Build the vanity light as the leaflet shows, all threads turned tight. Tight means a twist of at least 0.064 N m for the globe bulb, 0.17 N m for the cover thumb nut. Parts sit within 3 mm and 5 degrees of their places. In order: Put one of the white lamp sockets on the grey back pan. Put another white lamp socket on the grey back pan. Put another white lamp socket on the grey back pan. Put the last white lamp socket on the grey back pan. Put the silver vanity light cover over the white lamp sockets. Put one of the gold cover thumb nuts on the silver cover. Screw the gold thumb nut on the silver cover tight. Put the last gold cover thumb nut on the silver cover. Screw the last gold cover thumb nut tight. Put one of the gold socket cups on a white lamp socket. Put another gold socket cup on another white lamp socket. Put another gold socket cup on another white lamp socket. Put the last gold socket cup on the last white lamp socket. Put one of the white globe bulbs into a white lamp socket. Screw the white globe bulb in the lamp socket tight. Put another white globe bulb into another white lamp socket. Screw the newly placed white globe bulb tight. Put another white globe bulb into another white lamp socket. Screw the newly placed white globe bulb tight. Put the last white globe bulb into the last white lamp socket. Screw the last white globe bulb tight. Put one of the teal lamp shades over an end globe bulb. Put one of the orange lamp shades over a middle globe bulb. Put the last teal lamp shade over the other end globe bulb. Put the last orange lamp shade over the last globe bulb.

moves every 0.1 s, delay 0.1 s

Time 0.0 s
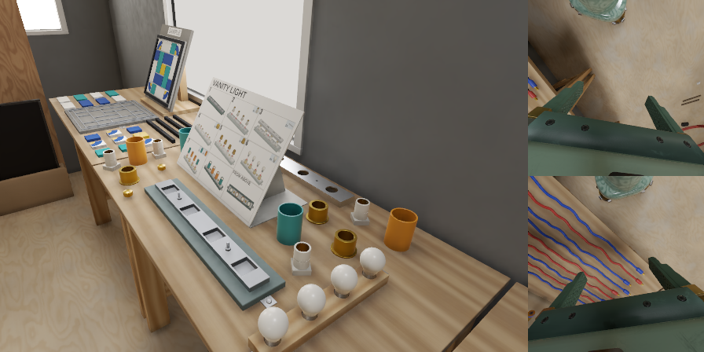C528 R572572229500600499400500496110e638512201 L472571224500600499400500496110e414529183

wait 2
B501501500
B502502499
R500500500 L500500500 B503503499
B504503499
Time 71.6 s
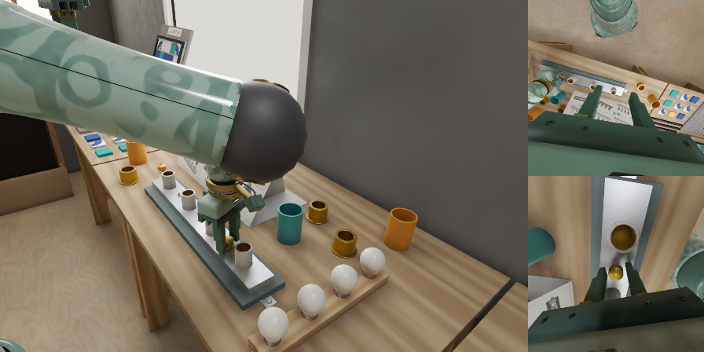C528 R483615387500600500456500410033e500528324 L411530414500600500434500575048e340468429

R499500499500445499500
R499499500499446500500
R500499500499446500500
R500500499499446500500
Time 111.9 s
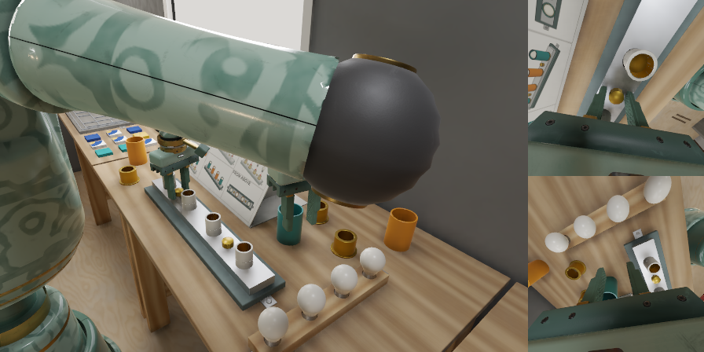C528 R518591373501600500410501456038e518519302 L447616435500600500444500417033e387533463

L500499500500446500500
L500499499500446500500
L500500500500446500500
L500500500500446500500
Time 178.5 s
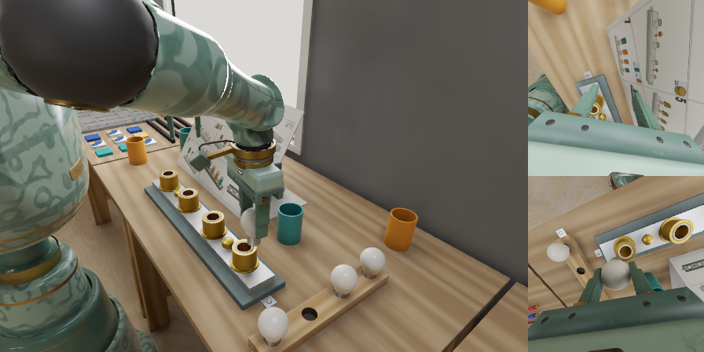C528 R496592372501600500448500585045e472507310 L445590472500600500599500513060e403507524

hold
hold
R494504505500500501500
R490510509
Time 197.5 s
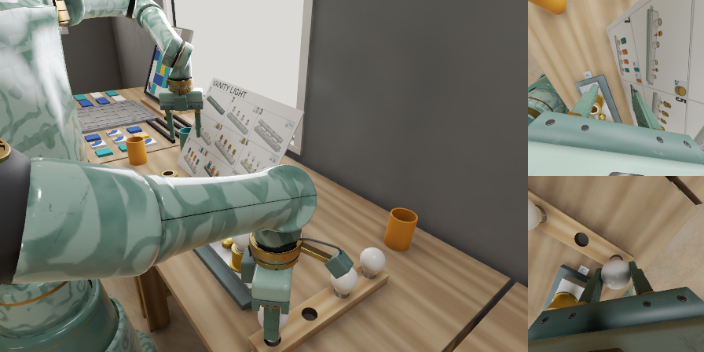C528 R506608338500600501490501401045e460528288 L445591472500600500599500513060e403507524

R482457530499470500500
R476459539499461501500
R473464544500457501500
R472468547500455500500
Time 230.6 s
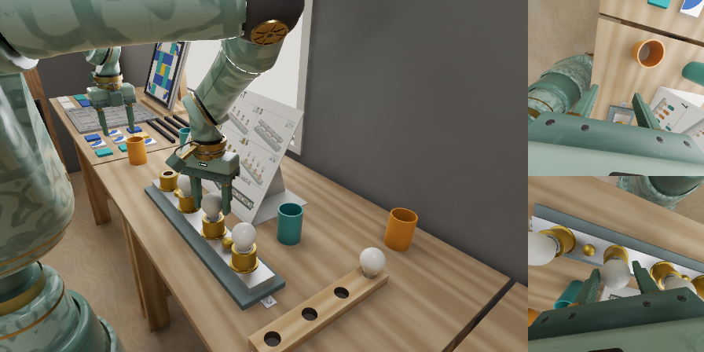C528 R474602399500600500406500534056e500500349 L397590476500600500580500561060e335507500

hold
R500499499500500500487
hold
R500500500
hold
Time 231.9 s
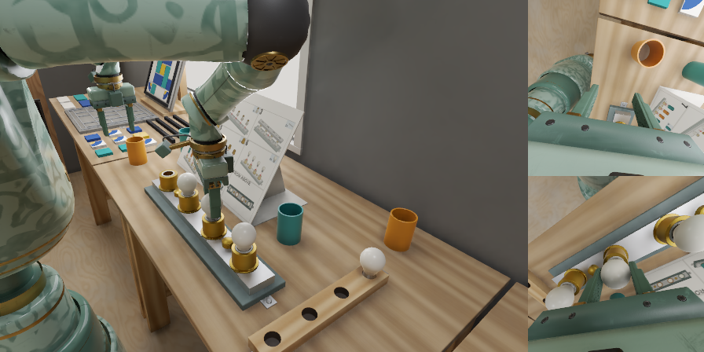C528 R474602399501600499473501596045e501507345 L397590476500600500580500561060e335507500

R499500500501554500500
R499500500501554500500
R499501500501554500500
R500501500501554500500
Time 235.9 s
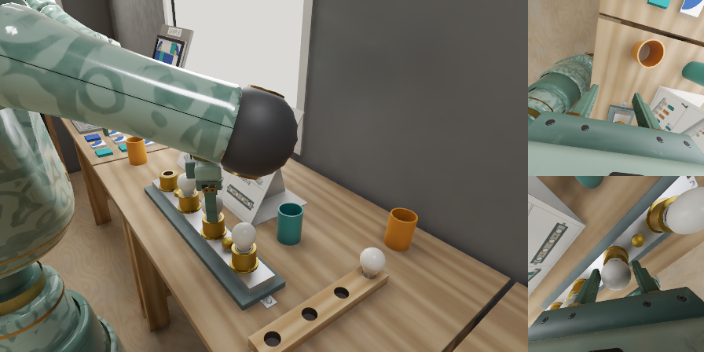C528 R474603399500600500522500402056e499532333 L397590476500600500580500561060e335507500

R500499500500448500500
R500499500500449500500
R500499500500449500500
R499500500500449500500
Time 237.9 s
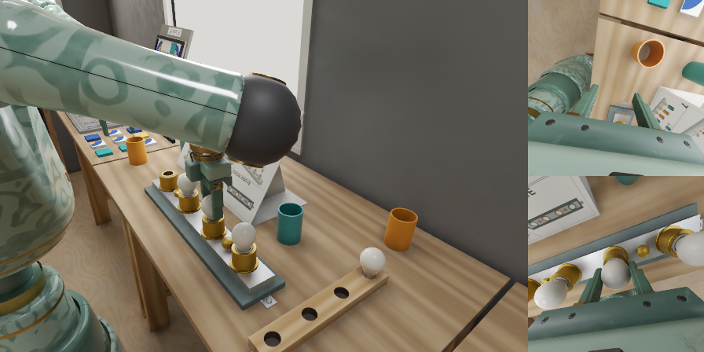C528 R474602399500600499542499409045e500529334 L397590476500600500580500561060e335507500

R499500500501557500500
R499500500501557500500
R499501500501557500497
R500501500500553500500e495513497
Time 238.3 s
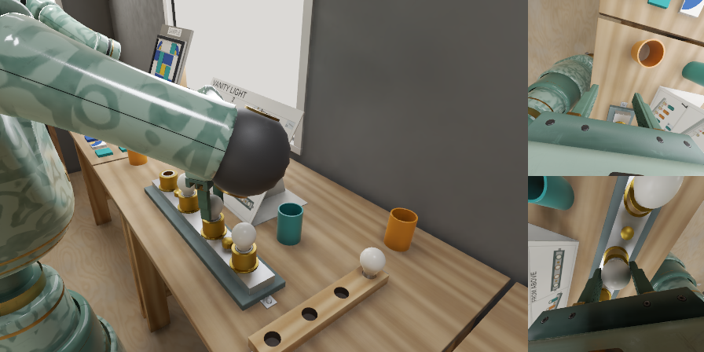C528 R474602399500600500458500409047e497536331 L397590476500600500580500561060e335507500

R500501500500534500500
R500500500
R500500500500502500505
hold
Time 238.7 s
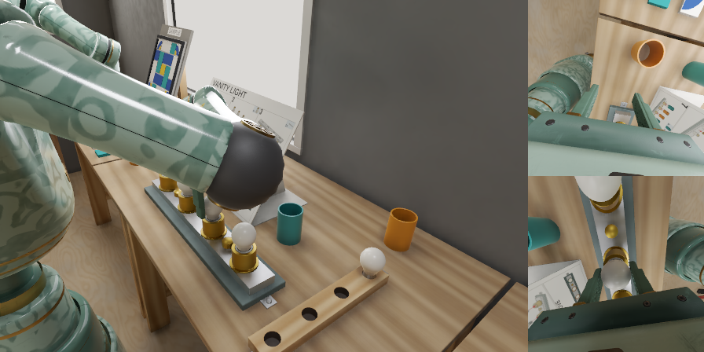C528 R474603399500600499426499433046e496540330 L397590476500600500580500561060e335507500

hold
hold
R500500500500501500514
hold
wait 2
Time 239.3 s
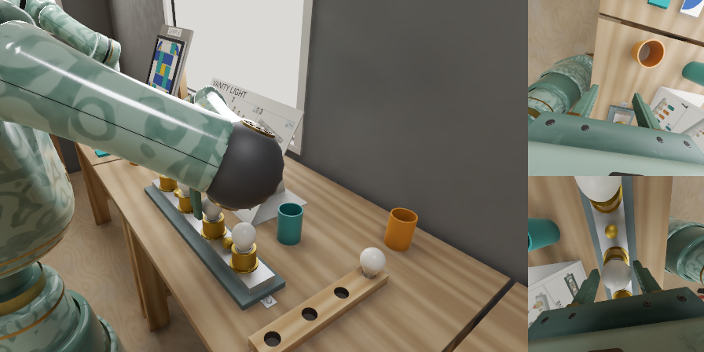C528 R474603399500600499426499433060e496540330 L397590476500600500580500561060e335507500

R499494499500496500500
R499485499500489500500
R506476498500479499500
R516470495500468500500
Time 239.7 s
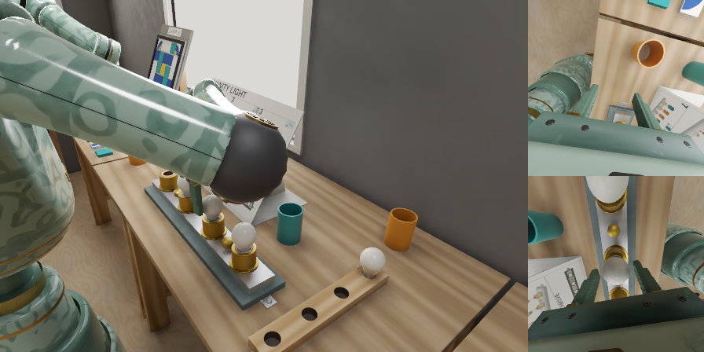C528 R474598399500600499434500425060e497538331 L397590476500600500580500561060e335507500

R531475490500464500500
R546487484500465500500
R555496481500467500506
R557498480500467500500
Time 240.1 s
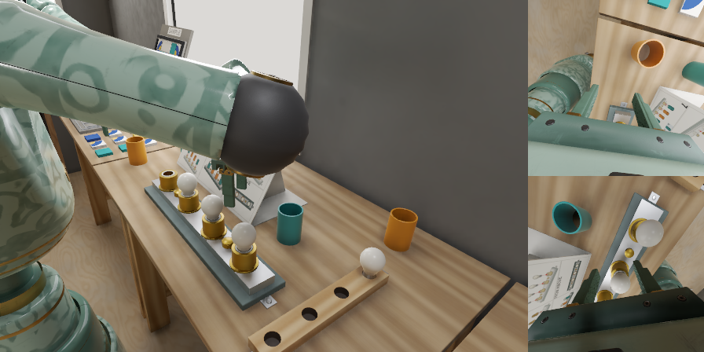C528 R490590394501600500481500402060e501527324 L397590476500600500580500561060e335507500

R556499480499467500500
R556499481499466500500
R557501480500464499500
R557502481500463499500
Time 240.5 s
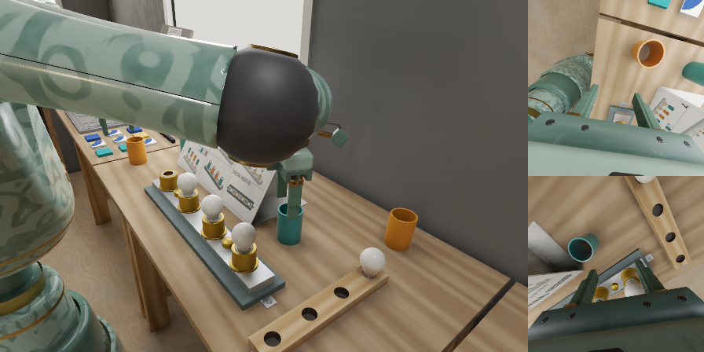C528 R515590386500600500531500405066e501520317 L397590476500600500580500561060e335507500

R556505480500464499500
R555508481500466499500
R552511482499466499500
R546514485499464499500
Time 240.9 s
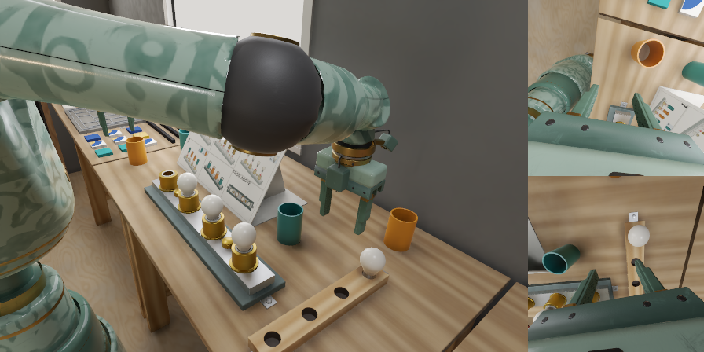C528 R540593378500600500575501434066e502518318 L397590476500600500580500561060e335507500

R535515488500471499500
R521514493500485499500
R509511497
hold
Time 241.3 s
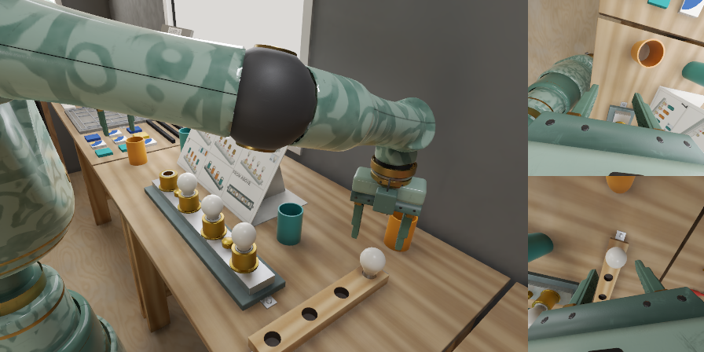C528 R554599374500600500592501462066e502521327 L397590476500600500580500561060e335507500

hold
R499500500
hold
hold
R499508501
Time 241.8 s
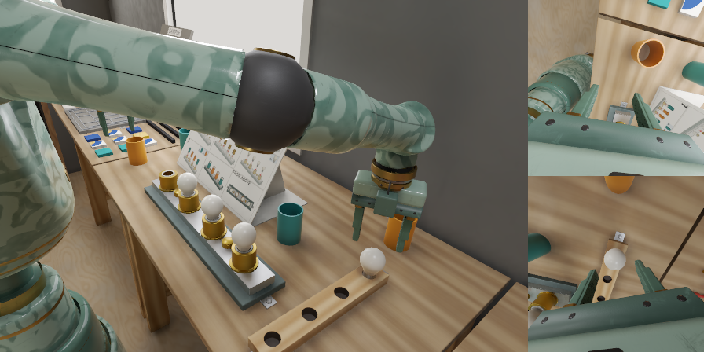C528 R554600374500600500592500462066e502522328 L397590476500600500580500561060e335507500

R500517502
R500524502
R500526501500499500500
R500523500
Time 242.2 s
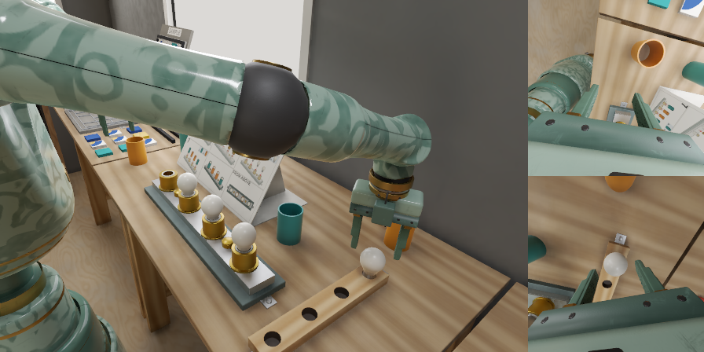C528 R554607374500600500592500462066e501526331 L397590476500600500580500561060e335507500

R500517500500500500478
R500509500
hold
R499500499500500500495
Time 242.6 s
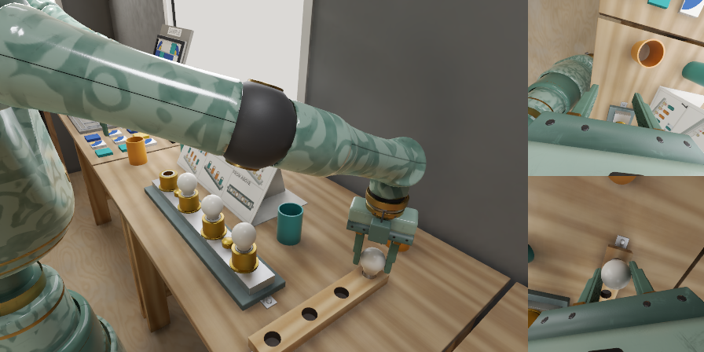C528 R554614375500600500593500462046e499531336 L397590476500600500580500561060e335507500

hold
R500500500
R500498500
R500489500
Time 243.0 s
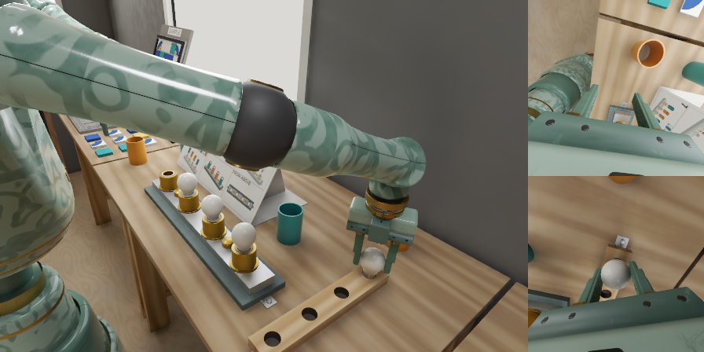C528 R554614375499600500593501462046e499531336 L397590476500600500580500561060e335507500

R498478501500498500500
R487470509500489500500
R474467517500477500500
R460472526500465500500
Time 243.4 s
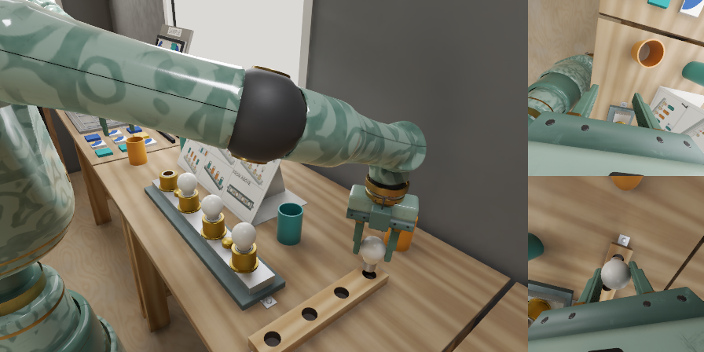C528 R552606376500600500595500469046e501525331 L397590476500600500580500561060e335507500

R451479533500457501500
R447482536499453501500
R446482536499453501500
R446482536500453501500
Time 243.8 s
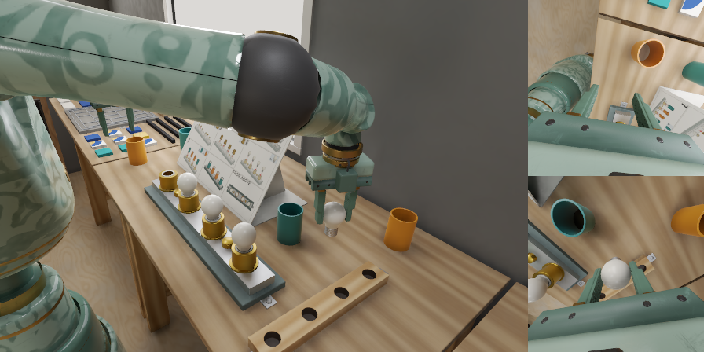C528 R532596389501600500596499528046e503518326 L397591476500600500580500561060e335507500

R447483536500452501500
R446485536500452501500
R445487537500452500500
R445490537500452500500
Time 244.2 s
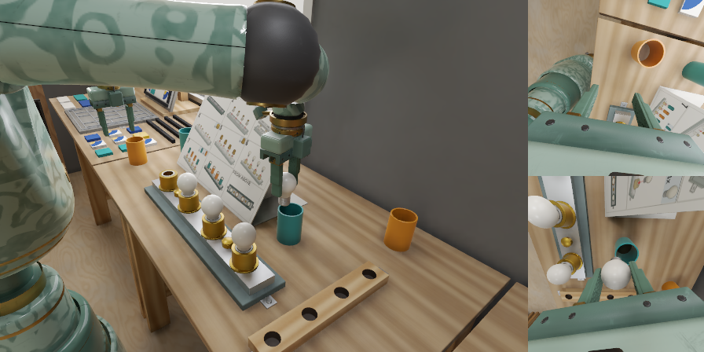C528 R509589404500600500554500584046e503512334 L397590476500600500580500561060e335507500

R445493537499451500500
R445498536499451500500
R446501536500451501500
R446502536500451501500
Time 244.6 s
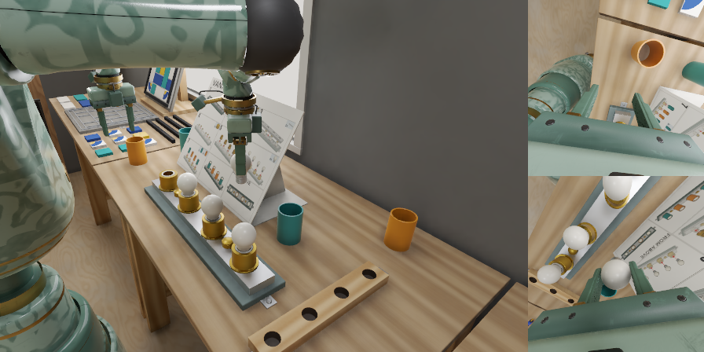C528 R485586419501600499483501599046e500509352 L397590476500600500580500561060e335507500

R446503536500452500500
R446504536500452500500
R447505536501452500500
R451505533501454500500
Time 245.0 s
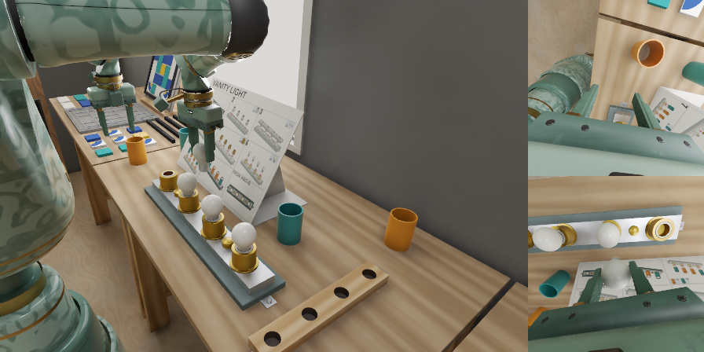C528 R461588435500600499421501561046e489508373 L397590476500600500580500561060e335507500

R457505528500458500500
R470508519500473500500
R484510510501488500500
R494506504
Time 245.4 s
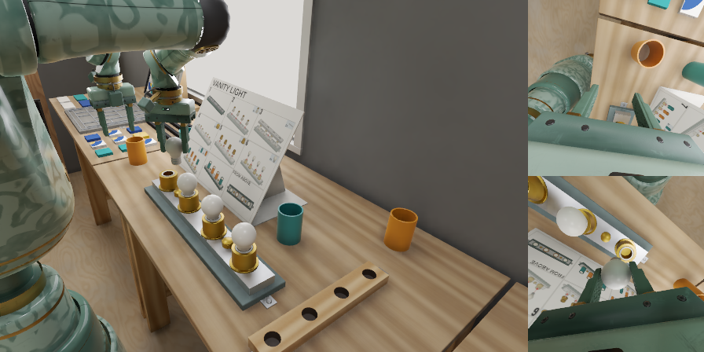C528 R442591446500600499400500507046e476509388 L397591476500600500580500561060e335507500

hold
hold
R500500499
hold
hold
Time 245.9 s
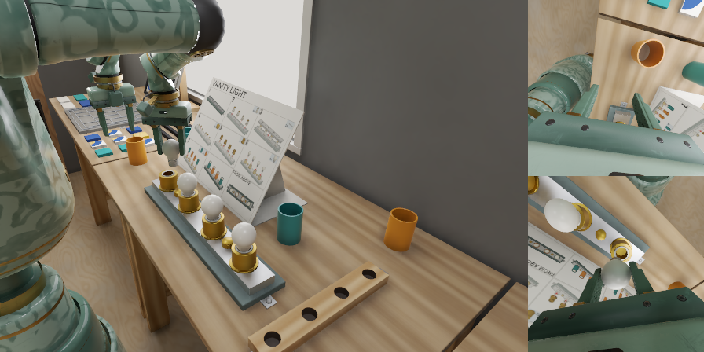C528 R441592448500600500400500504046e474510389 L397591476500600500580500561060e335507500

hold
R501500500
hold
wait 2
R493504497
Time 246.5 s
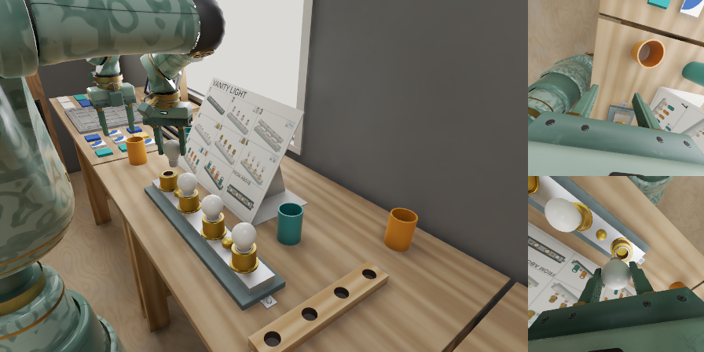C528 R441593448500600500400500504046e474511389 L397591476500600500580500561060e335507500

R487509495499500501500
R489512496
R495512498
R499513499
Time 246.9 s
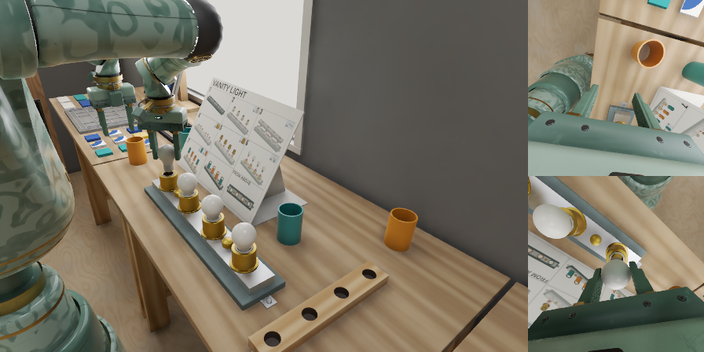C528 R438596446499600499400499504046e473513389 L397591476500600500580500561060e335507500

R500513499500504500500
R499508499500523500500e499512499
R499503500500544499500e501512496
R500502500500554500500
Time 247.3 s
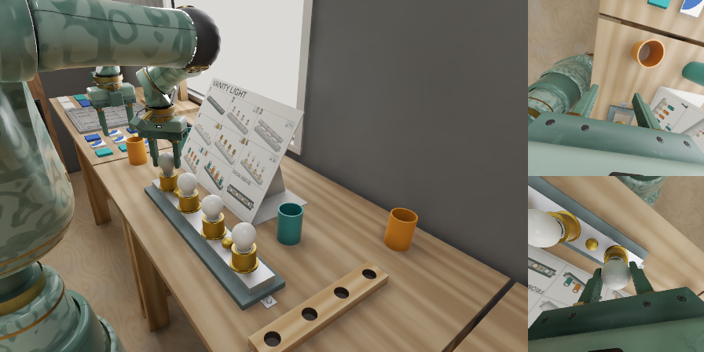C528 R437601446500600499402500519046e472517389 L397590476500600500580500561060e335507500

R500502500501556500500
R500502499501557500500
R500502499500557500500
R500502500500557501500
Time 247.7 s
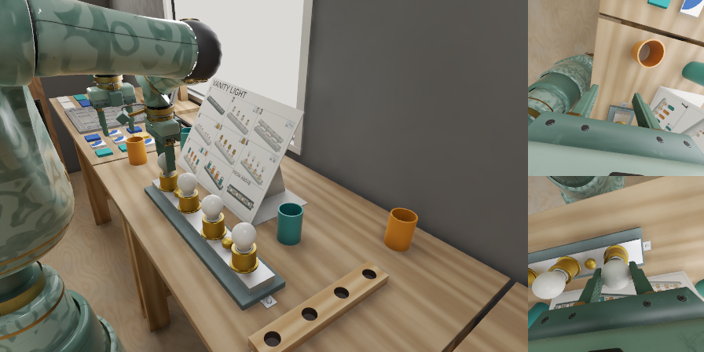C528 R437601446500600500447500585046e473521388 L397591476500600500580500561060e335507500

R500502500500557501500e501515495
R500502500500556500500
R500502499500556500500
R500502499500557500500
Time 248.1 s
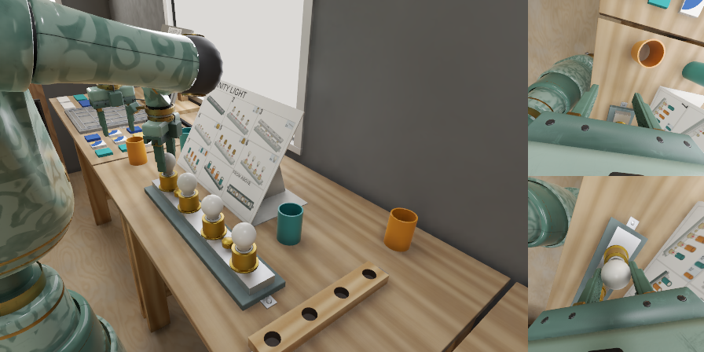C528 R437601446500600499529501596046e473526387 L397590476500600500580500561060e335507500

R500502499500556500500e498517495
R500502499500556500500
R500502499500557500500
R500502499500557500500
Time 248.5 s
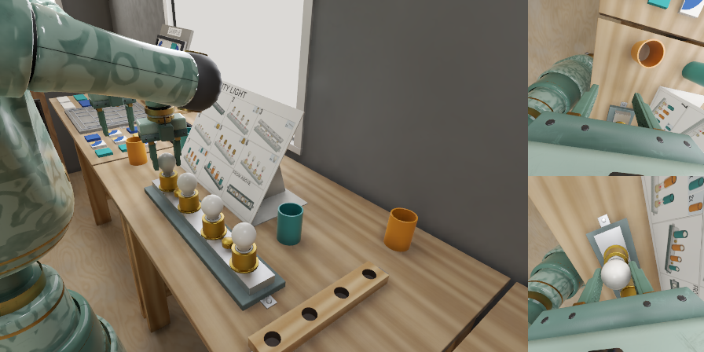C528 R437601446500600499591501542046e473532385 L397590476500600500580500561060e335507500

R500502499500557500500
R500502499500556500500e498506498
R501502499500556500500e499502500
R500502499500557499500e500500500
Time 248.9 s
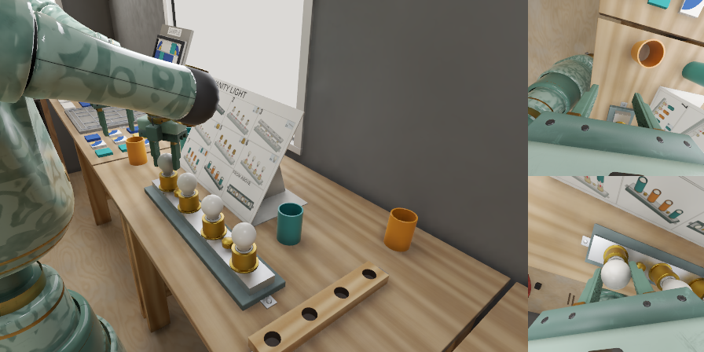C528 R437601446499600499592501460046e472536383 L397590476500600500580500561060e335507500

R500502499500557499500e500500501
R501502499500557500500e499502500
R501502499500556500500e499502500
R500502499500556499500e499500501
